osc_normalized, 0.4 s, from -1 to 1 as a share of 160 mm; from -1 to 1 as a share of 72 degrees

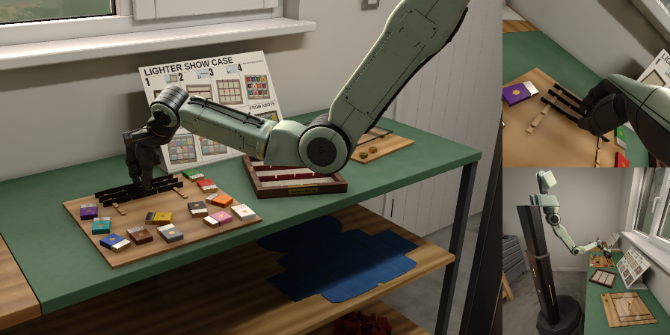R 696 -256 55, 4 -6 -100, 62 -78 8, 10, tips 19 42 149, 30 70 150, 8 71 149, -14 48 79. Base. Camera 339 965 629, 7 -91 -40, -100 -8 1

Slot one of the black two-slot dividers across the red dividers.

[-0.002, -0.002, -0.022, 0.000, 0.000, 0.000, 0.83, 0.000, 0.000, 0.000, 0.000, 0.000, 0.000, 0.000, 0.000, 0.000, 0.000, 0.000, 0.000, 0.000, 0.000, 0.000]
